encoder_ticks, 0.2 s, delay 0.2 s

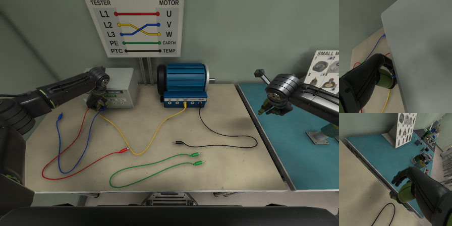R joints 75 72 -80 111 48 -97 112, 457 -438 141, 7 2 -100, 30 -95 0, 21, tips 15 29 124, 24 65 125, 7 65 125, -10 40 66, -22 39 60. L joints 77 44 -90 73 62 -94 132, 553 369 60, 8 -17 -98, 16 -97 18, 7, tips 17 -35 124, 25 -57 125, 6 -55 124, -10 -43 56, -22 -42 51. Torso joints 473. Base. Head 0 52. Camera 101 -1 585, 62 0 -79, 0 -100 0
2899,2868,1134,3312,2596,943,3317,21,15,29,124,24,65,125,7,65,125,-10,40,66,-22,39,60,2930,2548,1025,2883,2753,973,3550,7,17,-35,124,25,-57,125,6,-55,124,-10,-43,56,-22,-42,51,473,0,0,2048,2048,2636

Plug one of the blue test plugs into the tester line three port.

2899,2867,1134,3311,2596,943,3316,21,15,29,124,24,65,126,6,65,126,-10,41,65,-21,39,60,2928,2554,1025,2892,2751,971,3555,0,16,-49,120,22,-49,122,6,-50,121,-10,-43,55,-21,-42,51,473,0,0,2049,2049,2635
